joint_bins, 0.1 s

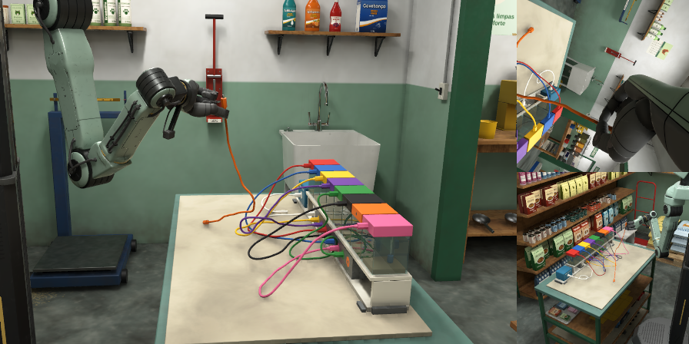R joints 59 5 132 89 -106 -125, 462 -156 417, 96 5 -27, -5 100 0, 0, tips 24 46 130, 25 63 132, 8 54 76, -13 52 67. Torso joints 821. Base. Camera 31 -1440 595, 37 90 -24, 93 -37 2

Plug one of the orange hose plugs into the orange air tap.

131 125 127 117 129 128 0 128 128 128 128 128 128 128 128 128 128 128 128 128 128 128 128
